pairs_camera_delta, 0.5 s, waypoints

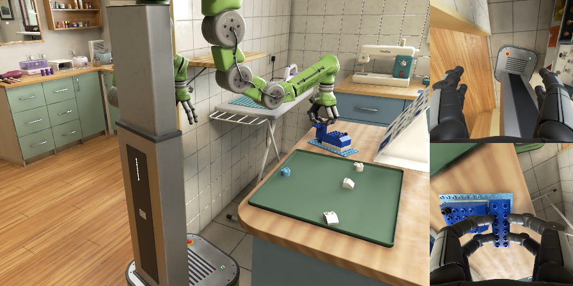R 467 -81 1411, 1 93 38, -57 -30 77, 20, tips 18 -19 129, 18 17 130, -18 16 130, -18 -17 130. L -160 -120 1548, 1 92 38, 80 22 -55, 126, tips 18 74 147, 18 -74 147, -18 -74 147, -18 74 147. Base. Camera 549, -1 -93 -38

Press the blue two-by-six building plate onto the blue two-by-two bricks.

R: rotation rx=-0.1 ry=-0.2 rz=+0.4 grip=+12 thumb thumb_x=+0 thumb_y=-7 thumb_z=+0 index index_x=+0 index_y=+8 index_z=+0 middle middle_x=+0 middle_y=+10 middle_z=+1 ring ring_x=+0 ring_y=-9 ring_z=+0 | L: position x=+2 y=+0 z=+0 rotation rx=+0.3 ry=+0.4 rz=+0.2 | base forward=+0 left=+0 turn_left=+0.0
